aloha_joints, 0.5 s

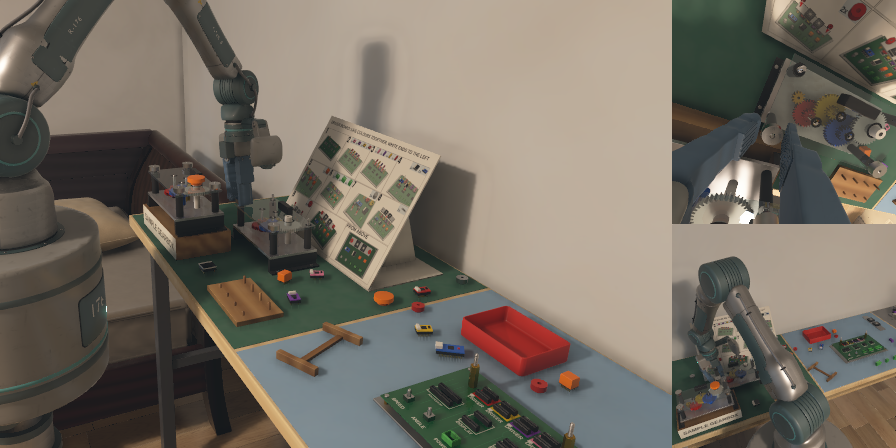R joints -47 36 108 -13 39 -155, 405 356 903, 7 -12 -99, 53 -84 14, 30. Torso joints 199. Base. Camera 467 -1031 1363, 10 93 -35, 99 -9 5
[-0.825, 0.626, 1.887, -0.222, 0.676, -2.706, 0.34, 0.199, 0.000, 0.000, 0.000]

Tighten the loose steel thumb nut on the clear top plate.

[-0.829, 0.631, 1.880, -0.211, 0.691, -2.640, 0.18, 0.199, 0.000, 0.000, 0.000]
